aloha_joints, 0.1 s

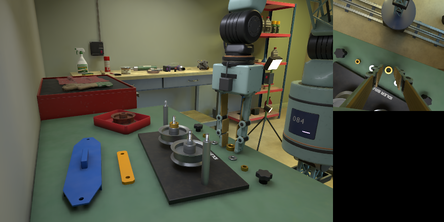R joints -8 39 125 1 16 -6, 644 88 27, 0 0 -100, -22 98 0, 43. Torso joints 160. Camera 1119 573 314, -43 -86 -28, -89 45 0
[-0.140, 0.683, 2.174, 0.015, 0.284, -0.097, 0.25, 0.160]

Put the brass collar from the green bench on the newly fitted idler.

[-0.140, 0.683, 2.174, 0.015, 0.284, -0.097, 0.02, 0.160]
